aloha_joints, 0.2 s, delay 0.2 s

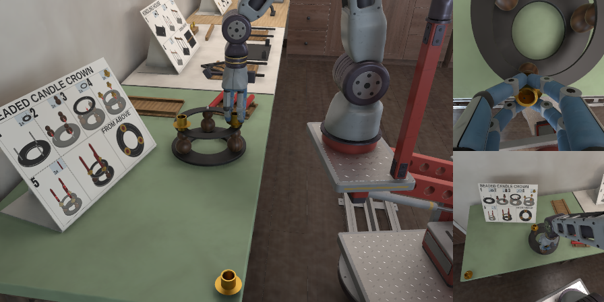R joints 2 6 137 1 37 100, 642 -6 124, 0 1 -100, -22 -97 -1, 0, tips 19 -8 147, 18 5 146, -18 7 146, -18 -9 147. Torso joints 355. Base. Camera 723 1045 644, -4 -85 -52, -100 5 0
[0.027, 0.106, 2.395, 0.024, 0.640, 1.750, 0.00, 0.019, -0.008, 0.147, 0.018, 0.005, 0.146, -0.018, 0.007, 0.146, -0.018, -0.009, 0.147, 0.355, 0.000, 0.000, 0.000]

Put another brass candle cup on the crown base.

[0.021, 0.100, 2.403, 0.015, 0.627, 2.701, 0.00, 0.019, -0.004, 0.145, 0.018, 0.000, 0.144, -0.018, 0.001, 0.144, -0.018, -0.002, 0.144, 0.355, 0.000, 0.000, 0.000]
